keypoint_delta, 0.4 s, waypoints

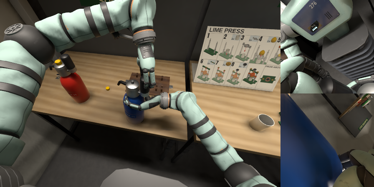R -44 385 296, -75 -1 66, -66 0 -75, 56, tips 10 4 104, 15 79 105, 1 65 106. L 8 283 274, -2 100 -4, -30 3 95, 27, tips 13 -19 104, 18 -59 105, 3 -57 105. Base. Head 12 43. Camera 557, -2 78 62, 100 3 0

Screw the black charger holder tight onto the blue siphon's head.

R502503500490503490510503513t509527497i501476500m501495499 L501501503530500481471500516t502473490i499519493m501510496 B500501500 E499500
